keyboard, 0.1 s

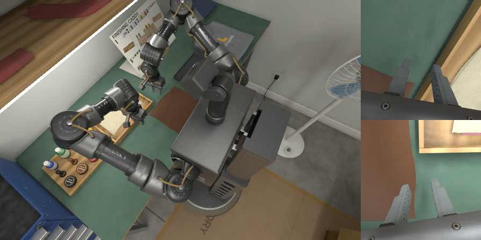R -169 876 630, -1 100 0, -92 -1 40, 32. L -250 874 441, 0 100 0, -92 0 39, 32. Base. Camera 958, -4 89 45, 100 4 0

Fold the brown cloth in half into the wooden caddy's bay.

R> d6 s1 q1 z4 L> d8 f1 s1 z3
